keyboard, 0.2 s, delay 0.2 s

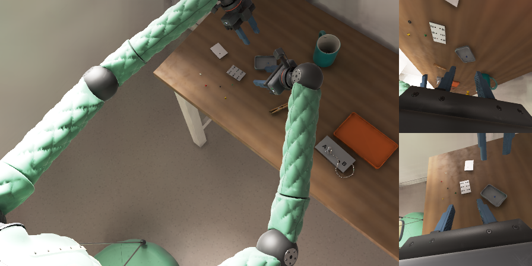R 84 1167 623, -55 71 45, 63 0 77, 52. L 51 1154 775, 44 82 -36, 64 0 77, 45. Camera 2135, -10 93 34, 99 11 0

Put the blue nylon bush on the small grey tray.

esc
